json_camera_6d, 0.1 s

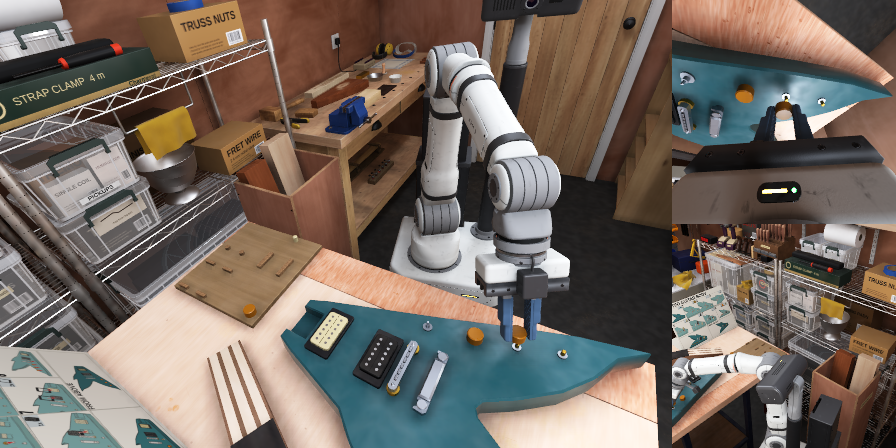R 275 161 512, 12 95 27, 99 -10 -8, 23. Base. Camera 561, -13 -78 -61
{"arm": {"position": [0.275, 0.161, 0.512], "rotation": [0.052, -0.281, 0.958, 0.991, -0.100, -0.083], "gripper": 0.023}, "base": [0.000, 0.000, 0.000]}

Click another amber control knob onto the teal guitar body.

{"arm": {"position": [0.279, 0.166, 0.513], "rotation": [0.040, -0.270, 0.962, 0.991, -0.109, -0.072], "gripper": 0.000}, "base": [0.000, 0.000, 0.000]}
